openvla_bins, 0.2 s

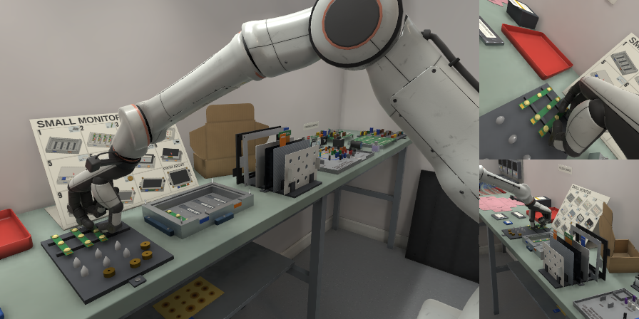R -331 167 664, -2 96 27, -93 -12 36, 9, tips 24 45 155, 25 89 157, 9 62 106, -14 57 94, -30 55 84. Base. Camera 339, -2 -97 -25

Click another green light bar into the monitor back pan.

128 130 129 128 128 128 6 128 129 128 128 126 128 128 128 128 128 128 128 128 128 128 128 128 128
